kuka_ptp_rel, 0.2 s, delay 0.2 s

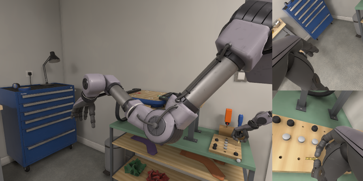R joints -49 44 99 42 -13 16, 187 -466 754, -4 21 -98, 99 -12 -7, 0, tips 16 35 108, 22 55 109, 5 44 67, -12 41 60, -27 39 54. L joints 24 24 90 24 -77 0, 592 425 994, 0 0 -100, -100 0 0, 96, tips 15 12 123, 26 -105 124, 5 -106 125, -16 -106 122, -40 -102 103. Torso joints 541. Base. Camera -58 693 1263, 74 -65 -17, -66 -76 2

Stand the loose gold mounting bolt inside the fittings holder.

R: PTP_REL {A1 -0.22, A2 -0.93, A3 0.53, A4 -5.27, A5 -0.22, A6 2.81}
